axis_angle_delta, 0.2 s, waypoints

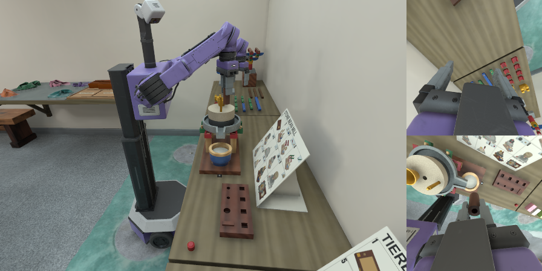R 438 -351 1171, -1 -1 -100, 38 -93 0, 26. L 579 117 1082, 0 0 -100, -64 77 0, 94. Base. Camera 325 -1219 1434, 1 88 -47, 100 -3 -4

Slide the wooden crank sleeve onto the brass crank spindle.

right position: -0.2 6.7 4.1; rotation: 0.68 -0.43 -0.59 0.2; gripper: 0.0
left position: 0.0 0.0 0.0
